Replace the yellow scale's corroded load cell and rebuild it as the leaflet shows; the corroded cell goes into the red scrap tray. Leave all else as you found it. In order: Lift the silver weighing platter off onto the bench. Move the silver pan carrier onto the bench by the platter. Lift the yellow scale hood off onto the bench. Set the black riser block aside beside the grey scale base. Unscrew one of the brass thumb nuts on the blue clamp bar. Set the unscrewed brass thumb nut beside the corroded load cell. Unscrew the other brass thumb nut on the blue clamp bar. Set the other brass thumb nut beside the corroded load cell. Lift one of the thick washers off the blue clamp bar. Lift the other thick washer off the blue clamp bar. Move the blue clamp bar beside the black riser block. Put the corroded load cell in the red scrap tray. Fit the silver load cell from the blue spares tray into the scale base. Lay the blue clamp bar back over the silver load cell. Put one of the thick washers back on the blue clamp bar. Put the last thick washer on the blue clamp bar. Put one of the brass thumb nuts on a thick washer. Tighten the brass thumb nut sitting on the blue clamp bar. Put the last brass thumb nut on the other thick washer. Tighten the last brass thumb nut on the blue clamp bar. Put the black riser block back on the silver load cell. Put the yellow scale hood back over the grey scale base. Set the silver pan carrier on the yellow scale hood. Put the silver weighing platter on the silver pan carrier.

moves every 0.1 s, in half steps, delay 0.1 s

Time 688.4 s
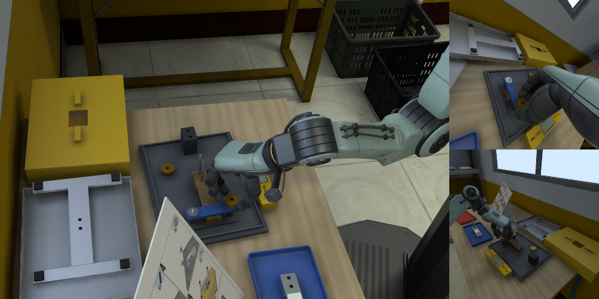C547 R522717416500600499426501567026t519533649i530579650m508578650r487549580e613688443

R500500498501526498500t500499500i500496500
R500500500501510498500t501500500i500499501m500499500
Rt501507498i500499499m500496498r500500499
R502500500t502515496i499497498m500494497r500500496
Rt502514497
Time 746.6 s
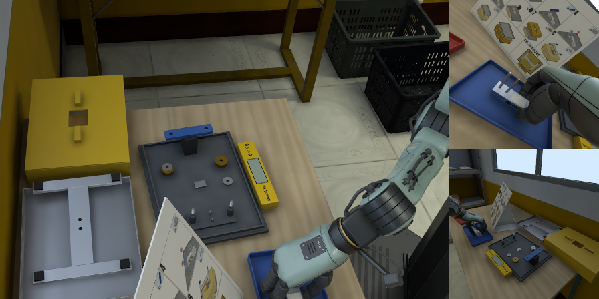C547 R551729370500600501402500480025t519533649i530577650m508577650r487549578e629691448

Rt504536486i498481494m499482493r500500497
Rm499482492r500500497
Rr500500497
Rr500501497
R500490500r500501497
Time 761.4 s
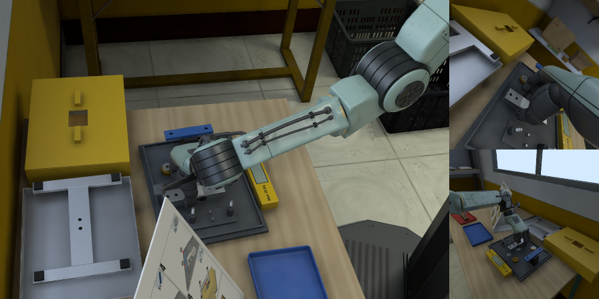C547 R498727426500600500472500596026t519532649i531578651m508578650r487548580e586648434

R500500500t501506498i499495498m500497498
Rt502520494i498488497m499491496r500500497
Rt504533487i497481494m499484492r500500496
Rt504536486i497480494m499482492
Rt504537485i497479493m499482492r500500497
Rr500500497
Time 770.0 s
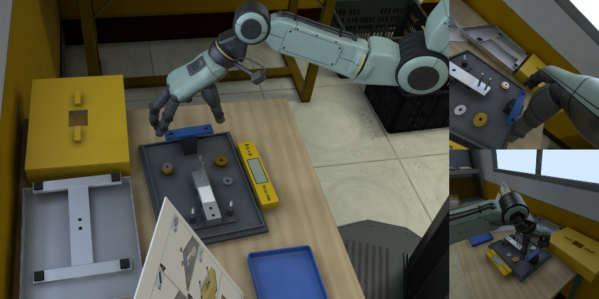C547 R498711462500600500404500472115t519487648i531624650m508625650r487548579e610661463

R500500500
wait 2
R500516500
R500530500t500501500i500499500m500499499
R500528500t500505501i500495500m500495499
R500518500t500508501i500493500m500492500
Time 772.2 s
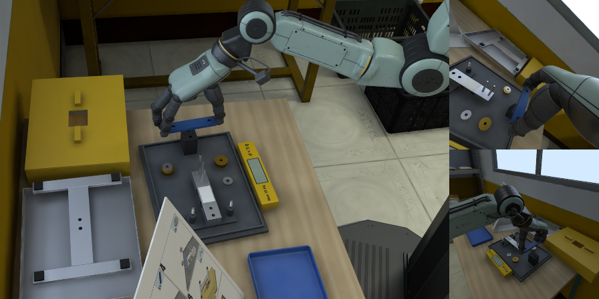C547 R501705454500600500404500472103t519496649i531618651m508618650r487550569e614662460

R528486405r500502499
R530494402
R528502403
R529516407
R526526413
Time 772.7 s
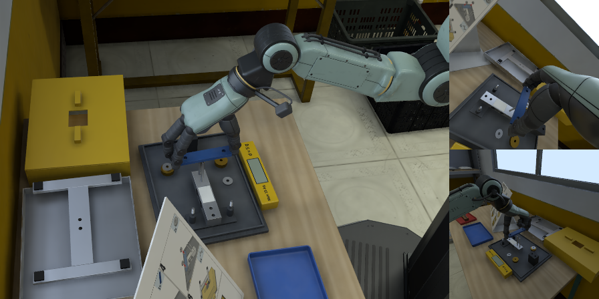C547 R509703427500600501404500472103t519496649i531618651m508618650r487552568e620663455

R521532433
R514536455
R507540480
R502534493
R500520500
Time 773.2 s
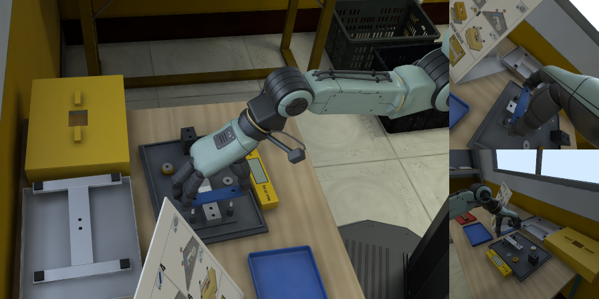C547 R513713414500600501404501472103t519496649i531618651m508618650r487552568e622663454

R500506500
R500500500
hold
hold
R500500500
R498502500498502500500
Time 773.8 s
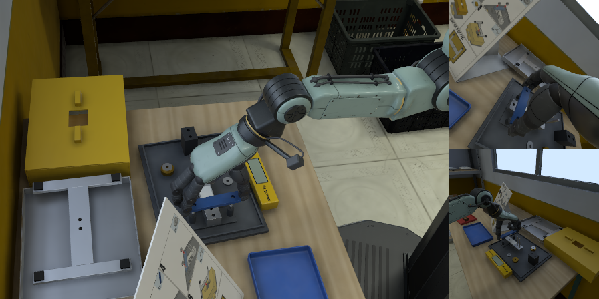C547 R513715414500600500404500472103t519496649i531618651m508618650r487552568e622663454

R498506500
R500510500
R502512500
R500510500
R500506500
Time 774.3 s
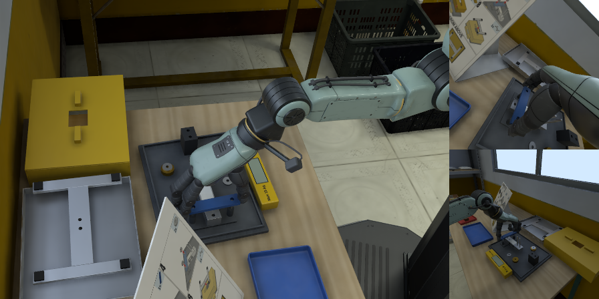C547 R513718413500600499404500473103t519496649i531618651m508618650r487552568e622663454

hold
hold
R500498500
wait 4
R500510500
R500522500
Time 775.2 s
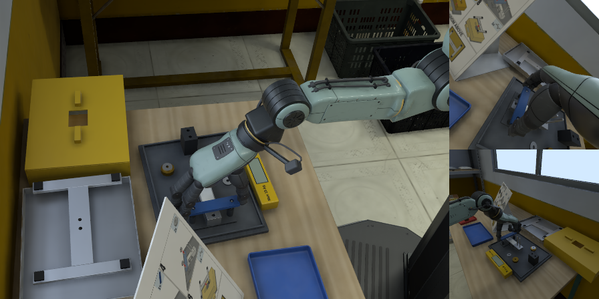C547 R512719413500600499404500473103t519496649i531618651m508618650r487552568e622663454

R500520500
R500512500
hold
hold
R500502500t501512502i499495501m500493501
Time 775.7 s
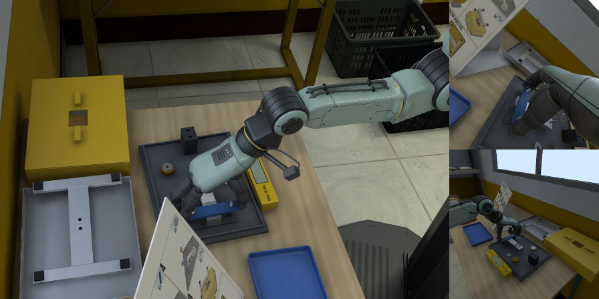C547 R512723413500600499404500473103t519496649i531618651m508618650r487552568e622663454

R500502500t500504500i500498500m500497500
Rt500500501i500501500m500501500
Rt500499500
Ri500501500m500501500
Rt500501500i500501500m500501500
Rt501499500i500503500m500503500
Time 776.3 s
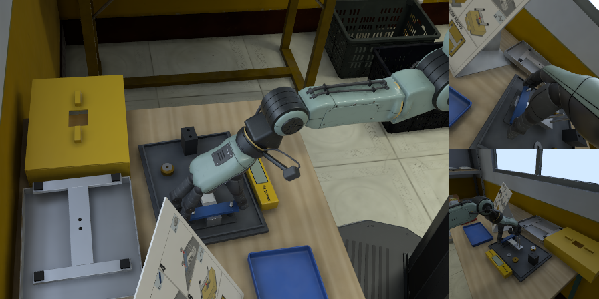C547 R512723413500600499404500473108t519493649i531621650m508620650r487552568e622663454

Rt501494499i500503499m500507500r500498503
Rt500493498i500502499m500505500r500499506
Rt500496499i500503499r500499506
Rr500499507
R500490502i500506498r500498505
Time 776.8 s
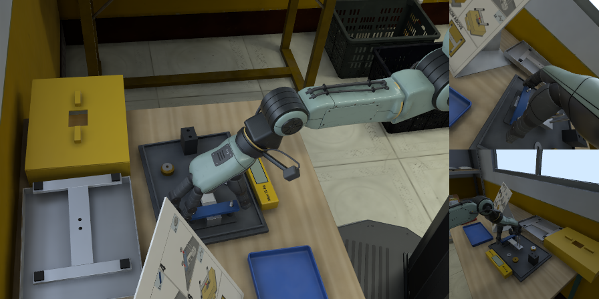C547 R512723413500600499404500473115t520487647i531623650m509626650r487550575e622663454

R500478500i500503499r500498504
R500476500r500499502
R500482500r500500502
R500490500
hold
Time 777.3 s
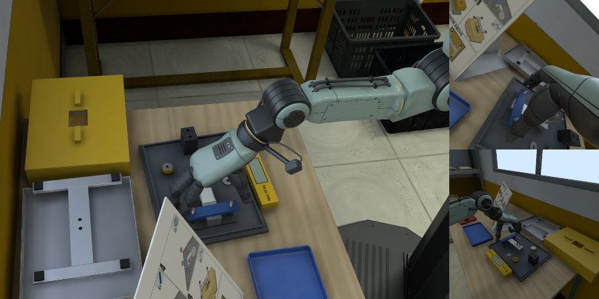C547 R512718414500600499404500473115t520487647i531625649m509626650r487549580e622663454

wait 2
Ri499501500m499492500
Ri495501500m498462493
Ri491500499m498435468
Ri492500499m500441447
Ri497501500m499467454
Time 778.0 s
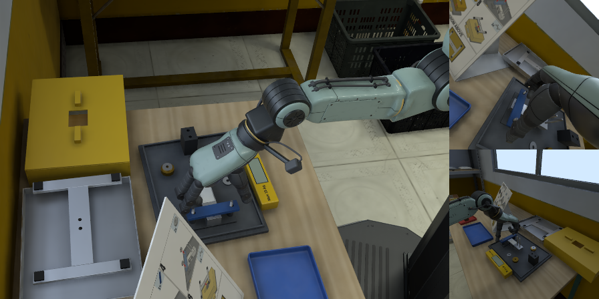C547 R512718413500600499404500473085t520487648i524621650m507562619r487549580e622663454

Ri497504498m500492474
Ri498503499m501497492
Rm501500494
hold
Ri499500500
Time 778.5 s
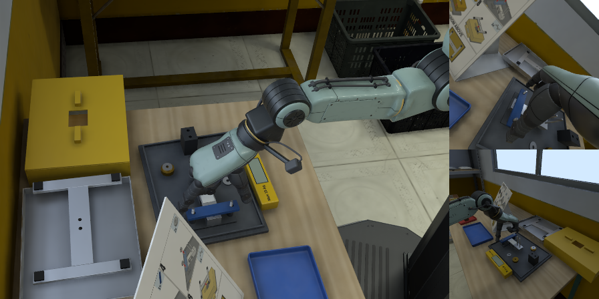C547 R512718413500600499404500473083t520487648i520625648m508553590r487549580e622663454

hold
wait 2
R500486500t500503501i500497501
R500472500t500506501i500494502
R500466500t500509501i500491501
R499466502t499510501i500489501
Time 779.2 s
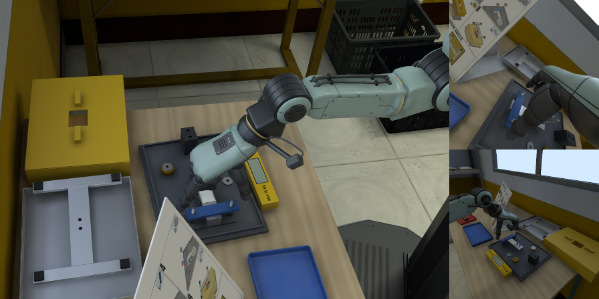C547 R512713413500600499404500473073t520493649i520619650m508553589r487549580e622663454

R494468508t499510500i500490500
R487472515t500511500i500490500
R479474526t500509500i500490500
R471474534t500508499i500489494
R463478542t500509493i500490488
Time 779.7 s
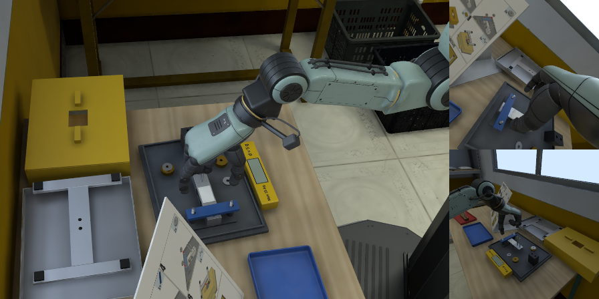C547 R508705419500600499404500473049t520508649i520601649m508553589r487549580e618663454

R460484549t501510487i502491483
R458490549500498500500t501509484i502492486
R458494549t501506487i502491492
R457498552t501507492i501491498
R459506551502500500500i500497499
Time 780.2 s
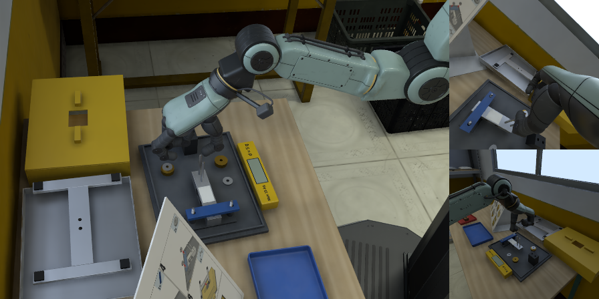C547 R496703433500600499404500472027t521522630i522585631m508553589r487549580e608660456

R462512546t501506498i501497500
R465518541t500503501i500499500
R473522533t500499501i501495499m500500499r500500499
R479524526t501500500i500499500m500499500r500499500
R488530517t501504499
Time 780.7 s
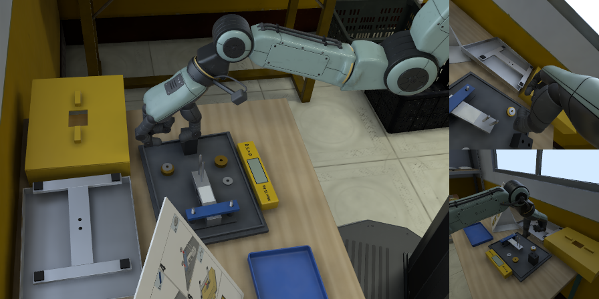C547 R488708444501600499404501472021t522526630i523580630m508553589r487548579e600658458

R494532508t500504498i500498500r500500499
R497528503t500506498i501494498m500500497r500500497
R500524502t500501500i500501500m500501500r500501500
R500514500r500500501
Rm500500502r500500502
